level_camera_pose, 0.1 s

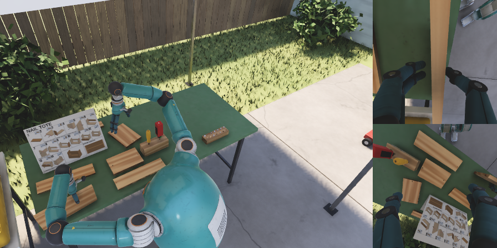R -318 983 1045, 0 100 0, -39 0 -92, 126, tips 0 -75 146, 12 74 147, -12 74 147. L -538 1253 723, 1 100 0, 59 -1 -81, 36, tips 0 27 146, 12 -26 147, -12 -26 147. Base. Camera 1359, 3 68 73, 100 -5 0
R420746511500600500461500408126t500500500i500500500m500500500 L366813431501600500559499419036t500500500i500500500m500500500 B500500500

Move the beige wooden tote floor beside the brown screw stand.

L366813431501600500559499419037
